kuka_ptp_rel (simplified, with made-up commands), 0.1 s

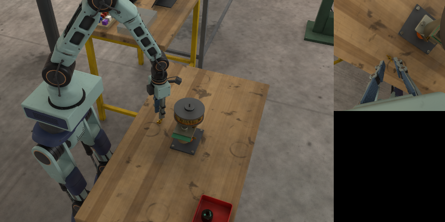R joints -21 28 9 127 -10 26 -10, 360 183 73, -1 0 -100, 74 -67 0, 32. Torso joints 438. Base. Camera 788 -823 1185, -26 65 -71, 93 37 0

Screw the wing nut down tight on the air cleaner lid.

PTP_REL {A1 -0.14, A2 -0.01, A3 -0.05, A4 0.08, A5 -0.04, A6 -0.08, A7 0.14}
